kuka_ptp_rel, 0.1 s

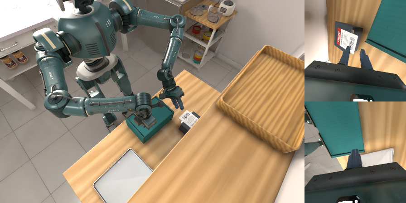R joints 89 24 -88 73 89 -91 -38, 552 -122 158, -1 0 -100, 100 -6 -1, 0. L joints 93 28 -110 93 49 -59 -8, 605 103 117, 64 -2 -76, -76 2 -65, 30. Torso joints 450. Base. Camera 769 -320 837, -35 40 -85, 72 69 3

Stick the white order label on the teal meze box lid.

R: PTP_REL {A1 -0.01, A2 -0.02, A3 -0.01, A4 -0.06, A5 0.00, A6 0.01, A7 -0.04}
R: GRIP(0.3)
L: PTP_REL {A1 -0.41, A2 -0.26, A3 -0.05, A4 -0.93, A5 -0.08, A6 0.54, A7 -0.33}
